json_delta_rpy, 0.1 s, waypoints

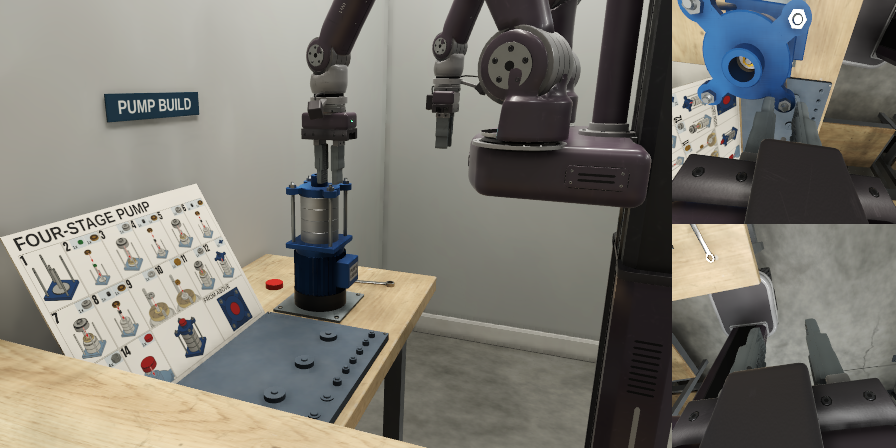R 288 -294 1042, 1 0 -100, 6 -100 0, 44. L 413 91 1007, -1 0 -100, -100 1 1, 21. Base. Camera -24 996 1180, 41 -88 -26, -91 -42 0

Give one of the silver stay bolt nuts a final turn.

{"right": {"position": {"x": -0.5, "y": -0.3, "z": 0.1}}, "left": {"position": {"x": -0.1, "y": -7.6, "z": 27.3}, "rotation": {"roll": 0.2, "pitch": 0.1, "yaw": 0.5}}, "base": {"forward": 0.0, "left": -0.4, "turn_left": 0.0}}
